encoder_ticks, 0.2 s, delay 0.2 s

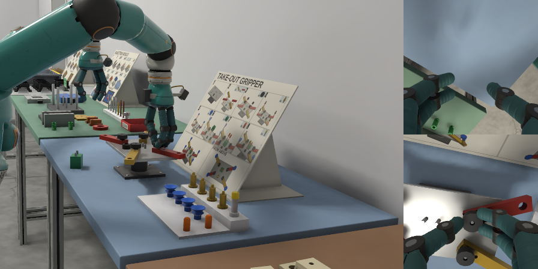R joints 150 56 -113 95 123 -74 126, 525 -108 949, 1 0 -100, 35 -94 0, 17, tips 0 -18 145, 12 16 146, -12 17 146. L joints 134 104 -81 121 -64 101 -94, 392 335 1005, 0 0 -100, -78 -63 0, 41, tips 0 30 145, 12 -29 146, -12 -29 146. Torso joints 366. Base. Camera 250 -1367 1217, 29 94 -19, 96 -29 5
3751,2689,767,3127,3444,1204,3486,17,0,-18,145,12,16,146,-12,17,146,3572,3237,1125,3420,1316,3196,980,41,0,30,145,12,-29,146,-12,-29,146,366,0,0,2048

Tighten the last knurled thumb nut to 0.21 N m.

3752,2693,773,3129,3443,1197,3468,17,0,-19,145,12,17,146,-12,19,146,3573,3238,1125,3421,1316,3196,980,41,0,29,146,12,-29,146,-12,-28,147,366,0,0,2048
